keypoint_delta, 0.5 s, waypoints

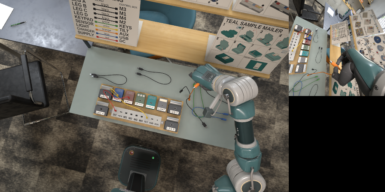R 214 713 172, 18 98 6, -72 9 69, 1, tips 19 35 107, 19 56 108, 7 45 63, -10 43 56, -22 42 51. Base. Camera 2155, -1 99 16, 100 1 0

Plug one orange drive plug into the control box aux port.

R490398479523484557528482550t501515492i503487491m500501499r500500500l500500499 B500500500
